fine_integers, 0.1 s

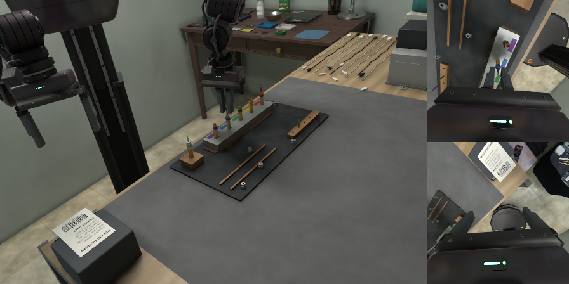R 460 -53 220, 16 7 -99, -16 -98 -10, 110. L 317 341 101, 0 0 -100, -70 -72 0, 13. Base. Camera 1133 91 539, -82 20 -54, 31 94 -13
46026,-5263,22045,-30384,2589,-2296,11000,31738,34055,10143,29074,-11848,19,1331,0,0,0

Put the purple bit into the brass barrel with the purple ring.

46004,-5272,22058,-30382,2589,-2294,11000,31807,34159,11549,29082,-11857,33,1331,6,-10,-5
